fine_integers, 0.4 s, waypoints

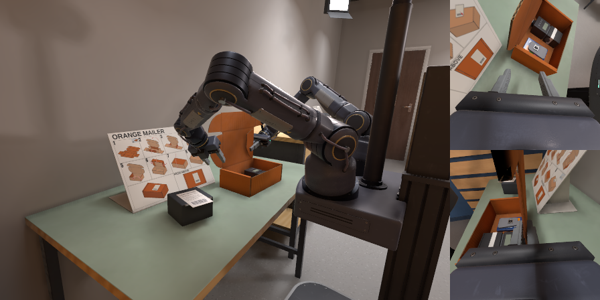R 535 -116 146, -1 94 -34, 100 1 0, 8. L 483 206 156, 6 -69 -72, -90 -34 26, 58. Base. Camera -134 883 415, 63 -75 -23, -76 -65 2
53498,-11600,14584,-14493,-14669,-10156,770,48308,20570,15630,20913,-12911,5954,5771,0,0,0

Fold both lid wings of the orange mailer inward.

53515,-11542,14584,-14586,-14645,-10198,3,51675,22172,15669,18137,-14464,7945,5771,-24,-30,1
